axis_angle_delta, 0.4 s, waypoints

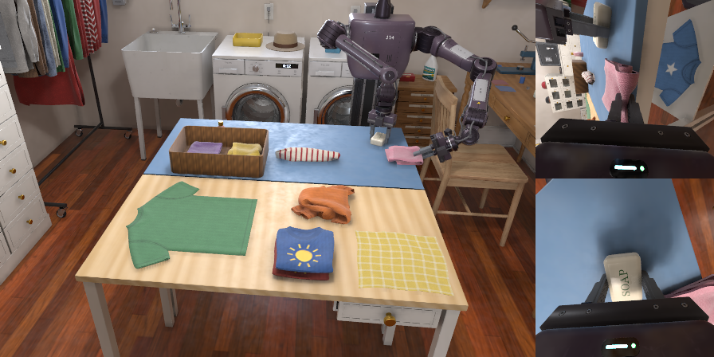R 437 3 17, 0 0 -100, 44 90 0, 56. L 571 142 14, -4 -88 -47, 2 47 -88, 10. Base. Camera 2239 -306 870, -85 -9 -51, -10 99 0

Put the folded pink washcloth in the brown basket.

right position: 0.0 -0.3 6.5; rotation: 0.45 -0.29 0.85 0.9; gripper: 5.2
left position: 0.1 -2.6 7.2; rotation: 1.00 -0.04 0.03 25.1; gripper: 0.7
base: 0.0 0.0 0.0
